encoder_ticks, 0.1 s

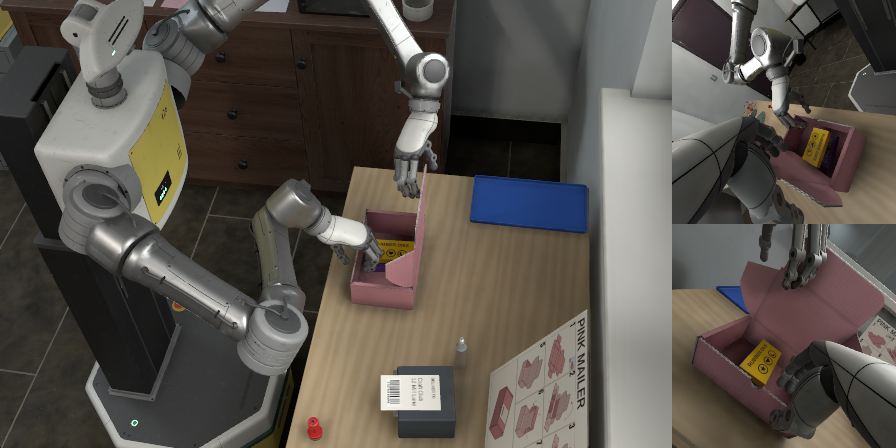R joints 66 33 -92 128 21 -94 108, 513 11 819, 7 1 -100, 99 8 7, 32, tips 15 27 134, 25 75 135, 6 75 136, -11 75 132. L joints 114 55 -145 97 15 39 35, 630 160 938, 28 -12 -95, 40 91 0, 80, tips 11 -3 134, 25 -99 136, 7 -99 135, -12 -100 131. Torso joints 667. Base. Camera 777 -1094 2259, -17 63 -76, 98 19 -6
2799,2424,1000,3504,2284,979,3278,32,15,27,134,25,75,135,6,75,136,-11,75,132,3341,2671,395,3153,2218,2487,2443,80,11,-3,134,25,-99,136,7,-99,135,-12,-100,131,667,0,0,2048

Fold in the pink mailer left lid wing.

2783,2419,983,3484,2258,996,3281,32,14,27,134,25,75,135,6,75,136,-11,75,132,3288,2675,433,3133,2183,2480,2445,80,11,-3,134,25,-99,136,7,-100,135,-11,-100,131,667,0,0,2048
